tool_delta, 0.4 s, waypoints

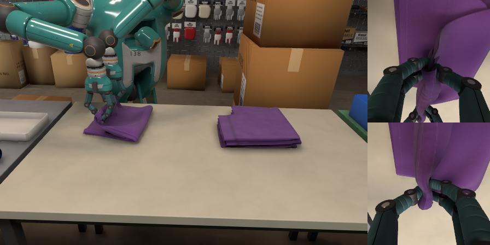R -280 444 916, 1 100 0, 100 -1 -2, 6, tips 0 -16 144, 12 8 146, -12 6 146. L -272 446 1050, 1 99 -10, 100 -1 -1, 2, tips 0 13 143, 12 -5 145, -12 -6 146. Base. Camera 533, 1 46 89, 100 -3 0

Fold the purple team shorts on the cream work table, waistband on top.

R503476513500500500495t500530483i500477488m500475486 L503477513500500500498t500474485i500521488m500523487
